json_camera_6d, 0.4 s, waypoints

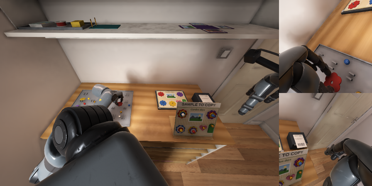R 360 29 305, 0 71 70, 81 -41 42, 96, tips 17 -13 122, 29 106 123, 6 107 125, -18 107 121. L -158 70 721, -1 72 70, -45 62 -64, 11, tips 16 -26 124, 25 -64 125, 6 -44 65, -13 -41 57. Base. Head 54 44. Camera 624, 0 -71 -70
{"right": {"position": [0.360, 0.029, 0.305], "rotation": [-0.590, -0.565, 0.577, 0.808, -0.413, 0.421], "gripper": 0.096, "thumb": [0.017, -0.013, 0.122], "index": [0.029, 0.106, 0.123], "middle": [0.006, 0.107, 0.125], "ring": [-0.018, 0.107, 0.121]}, "left": {"position": [-0.158, 0.070, 0.721], "rotation": [0.894, 0.317, -0.317, -0.448, 0.620, -0.644], "gripper": 0.011, "thumb": [0.016, -0.026, 0.124], "index": [0.025, -0.064, 0.125], "middle": [0.006, -0.044, 0.065], "ring": [-0.013, -0.041, 0.057]}, "base": [0.000, 0.000, 0.000], "head": [0.940, 0.775]}

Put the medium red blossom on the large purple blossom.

{"right": {"position": [0.360, 0.030, 0.304], "rotation": [-0.589, -0.565, 0.577, 0.808, -0.413, 0.421], "gripper": 0.096, "thumb": [0.017, -0.013, 0.122], "index": [0.029, 0.106, 0.124], "middle": [0.006, 0.107, 0.125], "ring": [-0.018, 0.107, 0.121]}, "left": {"position": [-0.062, 0.051, 0.740], "rotation": [0.859, 0.356, -0.367, -0.512, 0.597, -0.618], "gripper": 0.000, "thumb": [0.017, -0.035, 0.122], "index": [0.024, -0.055, 0.123], "middle": [0.006, -0.045, 0.063], "ring": [-0.013, -0.041, 0.057]}, "base": [0.000, 0.000, 0.000], "head": [0.940, 0.776]}
